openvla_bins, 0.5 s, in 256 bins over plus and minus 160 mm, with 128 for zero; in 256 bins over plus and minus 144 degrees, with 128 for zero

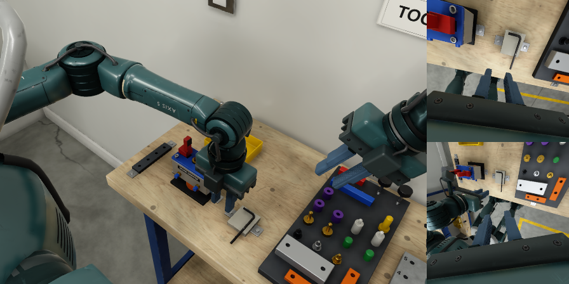R 183 49 557, -49 48 73, 79 60 13, 25. L 19 121 735, -3 72 70, 77 46 -44, 25. Base. Camera 707, 2 -72 -69

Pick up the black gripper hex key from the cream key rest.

128 128 128 128 128 128 59 148 166 145 128 128 128 59 128 128 128
